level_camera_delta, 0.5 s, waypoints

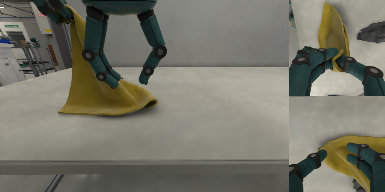R -28 46 181, 1 98 18, -100 1 -2, 34, tips 0 -26 146, 12 25 147, -12 25 147. L -165 -60 255, 37 92 7, -18 0 98, 0, tips 0 6 142, 12 -6 144, -12 -9 145. Base. Head 0 25. Camera 940, 0 42 91, 100 0 0

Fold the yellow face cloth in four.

R500500500500500499499t500500500i500499500m500500500 L500501500t500477486i500518491m500522489 B500500500 E500502
